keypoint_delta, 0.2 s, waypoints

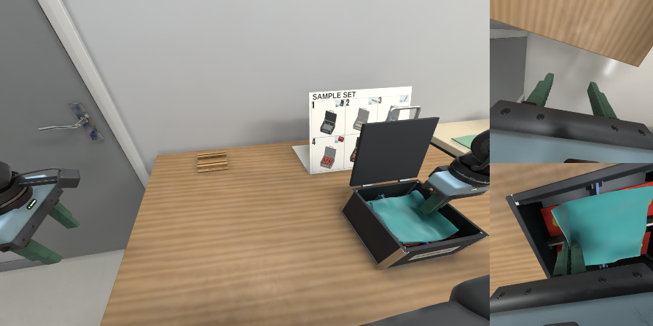R 475 386 264, 0 100 1, -99 0 -17, 3. L -356 334 158, 0 100 0, 24 0 -97, 60. Base. Head -11 41. Camera 481, 0 66 76, 100 0 0

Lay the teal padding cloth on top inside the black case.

R500500500495499499504499501 L500500500 B500500500 E501500
